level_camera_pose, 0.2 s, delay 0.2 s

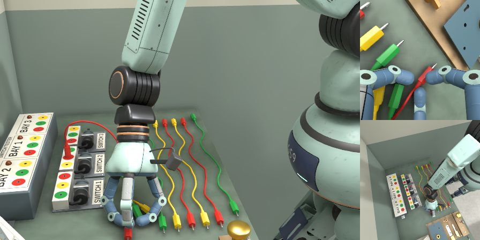R -86 474 571, -1 85 -52, -88 -26 -40, 20, tips 0 -18 132, 15 9 133, -16 9 133. Base. Camera 483, 0 42 91, 100 0 0
R479618393499585448412474460020t500500500i500500500m500500500 B500500500

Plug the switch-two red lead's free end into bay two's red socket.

R478619392499585447413473458006t500506501i493496500m506496500
